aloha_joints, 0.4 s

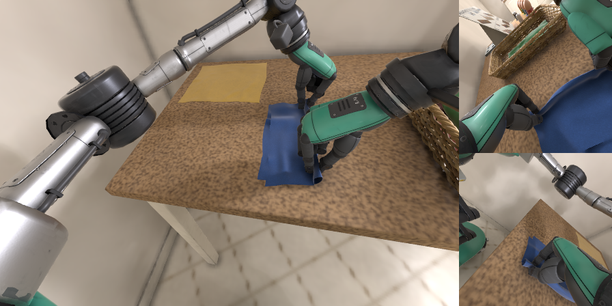R joints 117 43 -90 110 118 -60 -37, 470 -1 817, -1 3 -100, -15 99 3, 0, tips 15 39 125, 16 53 126, 7 45 63, -10 43 56, -22 42 51. L joints 107 22 -72 64 99 -78 -41, 657 31 819, -2 10 -100, -15 98 10, 0, tips 14 -38 126, 17 -51 125, 6 -45 63, -10 -42 56, -22 -42 51. Torso joints 82. Base. Head 22 28. Camera 243 34 1095, 59 33 -74, 35 -93 -14
[1.868, 0.379, -1.265, 1.115, 1.736, -1.368, -0.712, 0.00, 0.014, -0.038, 0.126, 0.017, -0.051, 0.125, 0.006, -0.045, 0.063, -0.010, -0.042, 0.056, -0.022, -0.042, 0.051, 2.043, 0.745, -1.572, 1.913, 2.053, -1.045, -0.648, 0.00, 0.015, 0.039, 0.125, 0.016, 0.053, 0.126, 0.007, 0.045, 0.063, -0.010, 0.043, 0.056, -0.022, 0.042, 0.051, 0.082, 0.000, 0.000, 0.000, 0.386, 0.488]

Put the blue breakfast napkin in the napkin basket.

[1.889, 0.381, -1.269, 1.113, 1.760, -1.365, -0.710, 0.00, 0.016, -0.054, 0.121, 0.018, -0.040, 0.121, 0.006, -0.045, 0.062, -0.010, -0.043, 0.056, -0.022, -0.042, 0.051, 2.051, 0.753, -1.551, 1.910, 2.075, -1.064, -0.650, 0.00, 0.016, 0.052, 0.121, 0.018, 0.041, 0.122, 0.007, 0.044, 0.063, -0.011, 0.042, 0.056, -0.021, 0.042, 0.051, 0.082, 0.000, 0.000, 0.000, 0.385, 0.488]
